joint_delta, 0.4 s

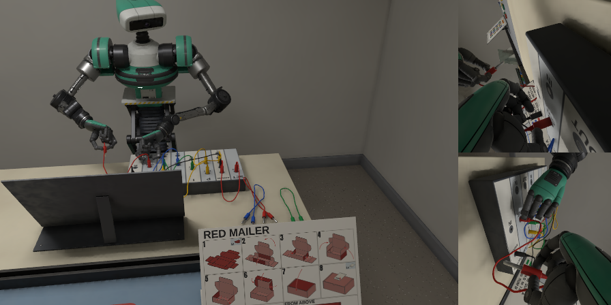R joints 44 39 -31 92 81 -56 -96, 615 -138 153, 74 15 -66, -19 98 2, 2, tips 17 34 106, 19 57 108, 7 45 62, -10 43 56, -22 42 51. L joints 41 34 -55 100 27 -30 -50, 594 29 84, 88 3 -48, -2 100 2, 14, tips 17 -26 107, 17 -67 108, 6 -43 74, -10 -40 66, -22 -39 59. Torso joints 266. Base. Camera 2095 200 924, -87 10 -48, 11 99 0

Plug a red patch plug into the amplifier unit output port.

R500500500500500500500498t501505498i501495498m500500500r500500500l500500500 L440537532625443438548500t500500500i500500500m500500499r500501500l501500501 B500500500
